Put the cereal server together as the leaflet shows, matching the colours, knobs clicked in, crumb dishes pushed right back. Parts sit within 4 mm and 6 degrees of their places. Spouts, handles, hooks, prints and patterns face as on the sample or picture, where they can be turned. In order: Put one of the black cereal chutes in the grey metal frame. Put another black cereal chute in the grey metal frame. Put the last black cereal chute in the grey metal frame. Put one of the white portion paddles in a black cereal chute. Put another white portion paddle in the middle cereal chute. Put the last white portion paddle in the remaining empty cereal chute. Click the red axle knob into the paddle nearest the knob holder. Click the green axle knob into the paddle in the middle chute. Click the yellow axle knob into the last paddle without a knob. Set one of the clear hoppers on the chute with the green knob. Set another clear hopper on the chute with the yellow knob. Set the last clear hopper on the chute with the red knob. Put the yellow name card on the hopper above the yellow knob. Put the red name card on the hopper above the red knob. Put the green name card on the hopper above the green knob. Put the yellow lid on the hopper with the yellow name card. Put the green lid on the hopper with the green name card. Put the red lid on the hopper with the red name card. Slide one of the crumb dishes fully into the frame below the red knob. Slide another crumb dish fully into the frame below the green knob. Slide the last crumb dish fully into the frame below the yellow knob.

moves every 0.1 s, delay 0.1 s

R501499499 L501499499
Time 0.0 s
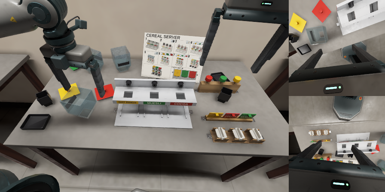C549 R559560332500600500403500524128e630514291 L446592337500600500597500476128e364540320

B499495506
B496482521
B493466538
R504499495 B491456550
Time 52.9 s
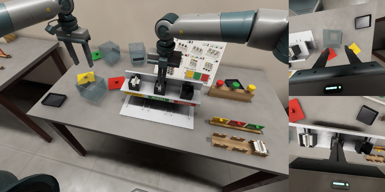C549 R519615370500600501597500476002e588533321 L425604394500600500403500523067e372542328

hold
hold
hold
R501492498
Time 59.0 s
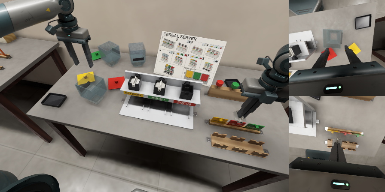C549 R593616333501600500597499476002e651533272 L425604394500600500403500523067e371542328

R438464542
R436469543
R435474544e446484556
R435479544e443486553
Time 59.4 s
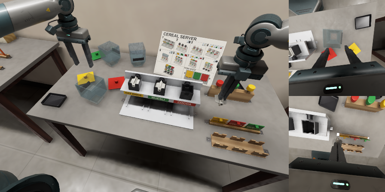C549 R573605347501600500597499476002e635526290 L425604394500600500403500523067e371542328

R436484543e442491549
R441490540e443495544
R454498531
R469505521
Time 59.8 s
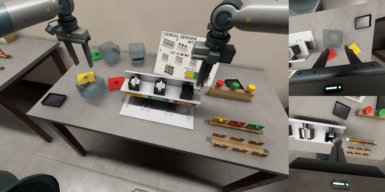C549 R554602360501600499597499476002e618523304 L425604394500600500403500523067e372542327

R484506511
R494504504501500501500
hold
hold
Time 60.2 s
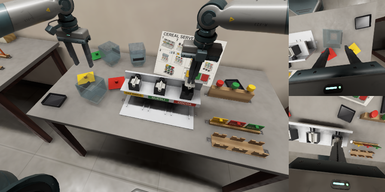C549 R550603363500600500597500476002e614524307 L425604394500600500403500523067e372542327

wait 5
R501499498
hold
hold
R501506499501500500500
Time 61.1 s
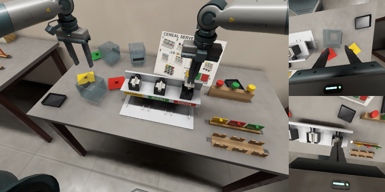C549 R550603363500600500597500476002e614525307 L425604394500600500403500523067e371542328

R501512499
R501517499
R501518499
R501518499
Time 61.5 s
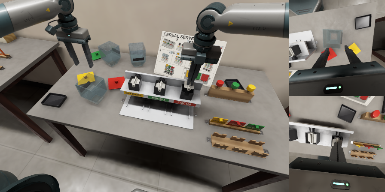C549 R550606363500600501597500476002e614526308 L425604394500600500403500523067e372542328

R501519499
R501518499
R501516499
R500511499
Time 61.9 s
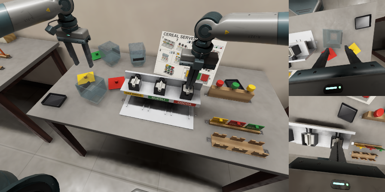C549 R550613363500600501597500476002e615530308 L425604394500600500403500523067e372542328

R500506499
hold
hold
R501501499501500500515
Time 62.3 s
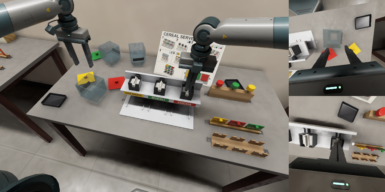C549 R550615363500600501597500476002e614531309 L425604394500600500403500523067e372542328

hold
hold
hold
R501492498
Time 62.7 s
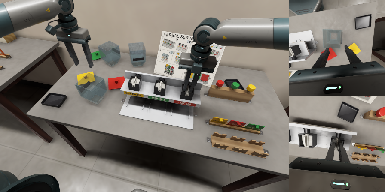C549 R550616363500600501597500476017e615532309 L425604394500600500403500523067e371542327

R501481498
R508471504503495503500
R519466513509487508500
R534469521516479513500
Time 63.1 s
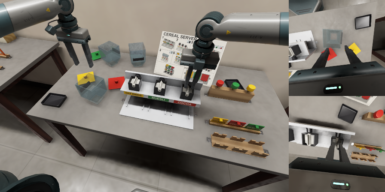C549 R552609364497600504598503481017e618529306 L425604394500600500403500523067e372542327

R545475528521473516500
R552487531525471517533
R555500533528470516500
R556510532531471514500
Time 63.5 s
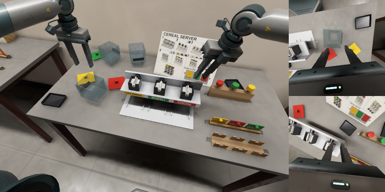C549 R564603373478595522597520510044e632534296 L425604394500600500403500523067e371542328

R557517531532473512500
R556521529533475510500
R553522527532478508500
R551521525531481506500
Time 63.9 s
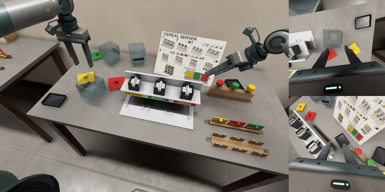C549 R583610384453577544584523550050e649555277 L425604394500600500403500523067e371542328

R549519524531483505500
R548519524532485504500
R543520520529487503500
R531524514521492502500
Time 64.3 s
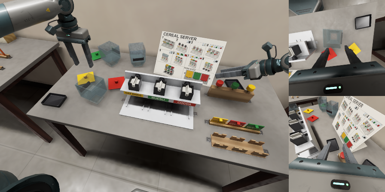C549 R597615392441560555573510568050e651568271 L425604394500600500403500523067e371542328

R518526507513495501500
R507527503
R502526501
R500526500
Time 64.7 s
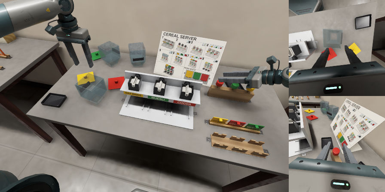C549 R603625394437550559569500573050e648582269 L425604394500600500403500523067e371542328

R499526499
R500525499e493511504
R500519499
R500511499
